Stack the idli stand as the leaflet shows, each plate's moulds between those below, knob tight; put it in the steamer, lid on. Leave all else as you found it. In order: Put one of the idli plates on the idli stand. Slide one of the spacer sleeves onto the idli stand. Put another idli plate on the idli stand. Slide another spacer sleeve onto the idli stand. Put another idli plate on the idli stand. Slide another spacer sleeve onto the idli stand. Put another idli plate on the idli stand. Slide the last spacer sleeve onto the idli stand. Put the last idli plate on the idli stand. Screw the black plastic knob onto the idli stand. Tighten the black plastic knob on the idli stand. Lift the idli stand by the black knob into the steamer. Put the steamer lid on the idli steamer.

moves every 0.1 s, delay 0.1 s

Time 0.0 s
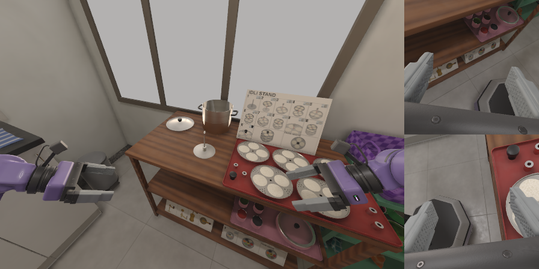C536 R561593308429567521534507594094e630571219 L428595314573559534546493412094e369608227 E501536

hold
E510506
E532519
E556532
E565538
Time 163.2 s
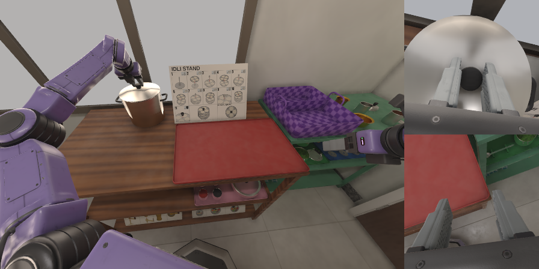C545 R598583317505582557600500492053e630567215 L416580416491581558599500516029e397560307 E517545

hold
hold
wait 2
L500502500500500500521
hold
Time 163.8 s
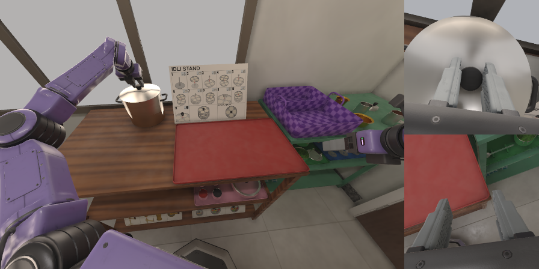C545 R598583317505582557600500492053e630567215 L416581416491581558599500516029e396560307 E517545

hold
hold
L500493497
L501481492
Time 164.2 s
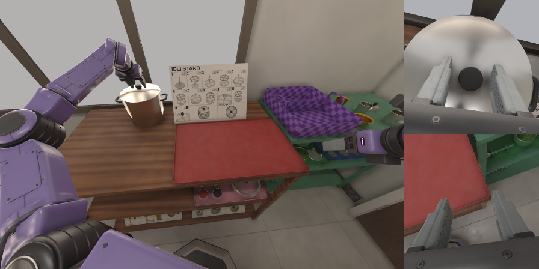C545 R598583317505582557600500492053e630567215 L416581416491581558599500516050e396560307 E517545

L503471479500500500540
L506468461500500500540
L508471445500500500538
L510477435
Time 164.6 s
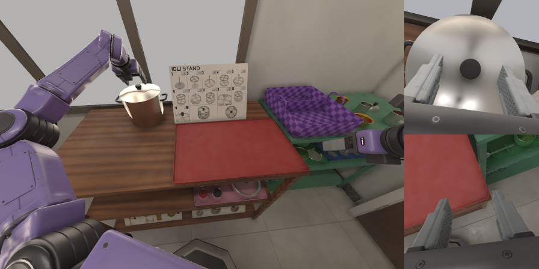C545 R598583317505582557600500492053e630567215 L417573408491581559599500516094e391558302 E517545

L510481432
L510483431
L509485438
L508488448
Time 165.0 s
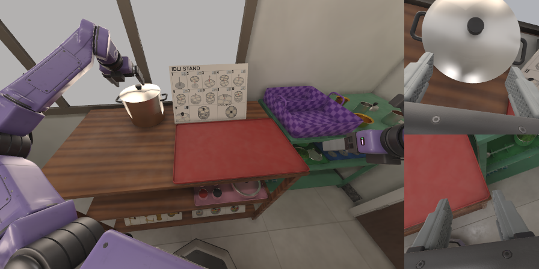C545 R598583317505582557600500492053e630567215 L421566387491580559599500516094e382560292 E517545

L505493464
hold
L501499492
hold
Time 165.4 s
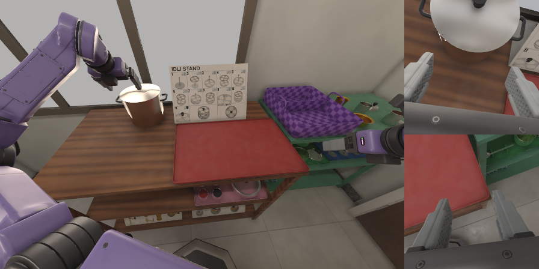C545 R598583317505582557600500492053e630567215 L422564375491580559599500516094e380562288 E517545

hold
hold
hold
hold
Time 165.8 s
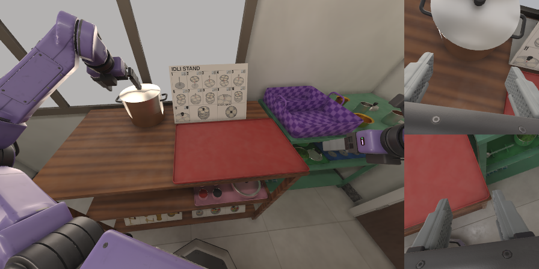C545 R598583317505582557600500492053e630567215 L422564375491581558599500516094e380562288 E517545

hold
hold
hold
hold
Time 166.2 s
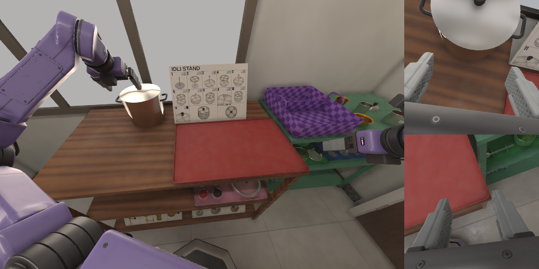C545 R598583317505582557600500492053e630567215 L422564375491581558599500516094e380562288 E517545

hold
